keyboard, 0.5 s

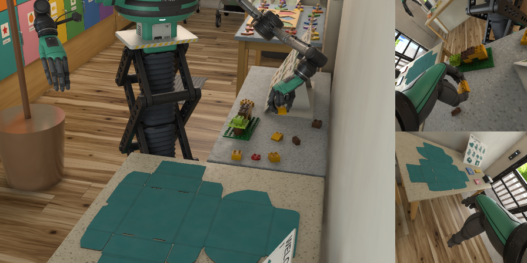R -412 577 1536, 0 100 0, 44 0 -90, 96, tips 15 -12 123, 21 106 124, 4 106 125, -13 107 122, -28 104 102. L 312 753 1742, 0 100 -1, 99 0 15, 26, tips 15 -25 124, 24 -65 125, 7 -67 125, -10 -40 62, -21 -40 56. Base. Camera 843, 1 44 90, 100 -2 0

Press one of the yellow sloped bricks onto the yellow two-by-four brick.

L> a21 r34 w16 q37 j1 x15 ring 0 -1 -4 little -1 -1 -4
